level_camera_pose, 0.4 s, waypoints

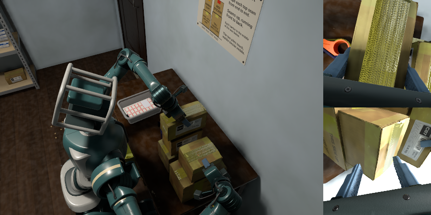R 174 851 470, -10 56 82, -56 -71 42, 58. L 81 812 701, 45 87 21, 42 0 -91, 82. Base. Camera 1895, -1 73 68, 100 2 0
R543713368490556582444429542058 L520703425545587521542500409082 B500500500

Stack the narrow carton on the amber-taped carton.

L520705425545587521542500409103
